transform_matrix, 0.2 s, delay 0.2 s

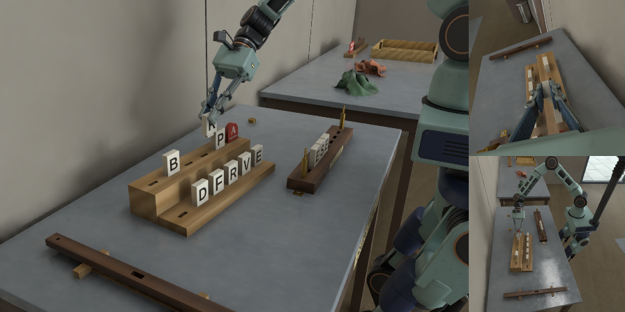R 554 142 978, 9 73 -68, 99 -12 1, 15. Base. Camera 84 958 1292, 40 -82 -41, -89 -45 1
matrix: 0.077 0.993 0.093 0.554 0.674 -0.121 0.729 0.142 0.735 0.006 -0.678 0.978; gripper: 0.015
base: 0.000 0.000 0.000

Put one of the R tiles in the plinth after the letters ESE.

matrix: 0.060 0.996 0.066 0.496 0.670 -0.089 0.737 0.066 0.740 0.000 -0.673 0.986; gripper: 0.000
